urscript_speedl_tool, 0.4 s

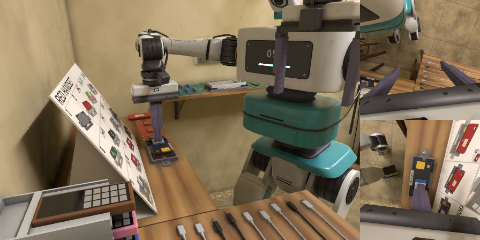R -80 318 738, 0 100 0, -96 0 -27, 0. L 259 139 520, 0 100 0, 62 0 -78, 128. Base. Camera 358, -1 34 94, 100 4 0

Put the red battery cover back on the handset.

speedl(in_tool([-0.090, 0.000, -0.014, 0.00, 0.00, -0.62]), a=5) # right
rq_move(175) # right
speedl(in_tool([0.000, 0.000, 0.000, 0.00, 0.00, 0.00]), a=5) # left
rq_move(0) # left
set_base([0.000, 0.000, 0.000])
